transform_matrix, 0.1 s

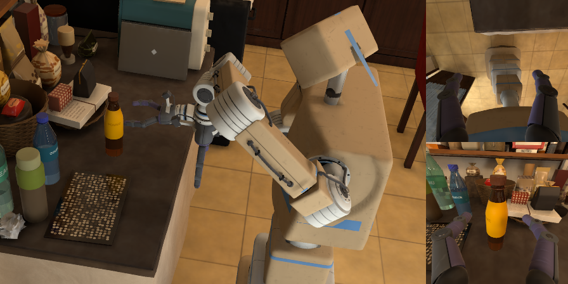R 591 -286 177, 99 2 -16, 2 -100 -1, 96, tips 0 -57 146, 0 56 147. L 318 71 313, 0 0 -100, 0 -100 0, 126, tips 0 75 146, 0 -74 147. Camera 225 1212 1292, 5 -78 -62, -99 -13 9
right matrix: 0.156 0.019 0.988 0.591 -0.003 -1.000 0.020 -0.286 0.988 -0.006 -0.156 0.177; gripper: 0.096; thumb: 0.000 -0.057 0.146; index: 0.000 0.056 0.147
left matrix: 1.000 0.000 -0.001 0.318 0.000 -1.000 0.001 0.071 -0.001 -0.001 -1.000 0.313; gripper: 0.126; thumb: 0.000 0.075 0.146; index: 0.000 -0.074 0.147

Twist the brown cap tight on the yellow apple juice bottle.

right matrix: 0.044 0.014 0.999 0.592 0.001 -1.000 0.014 -0.287 0.999 0.000 -0.044 0.140; gripper: 0.097
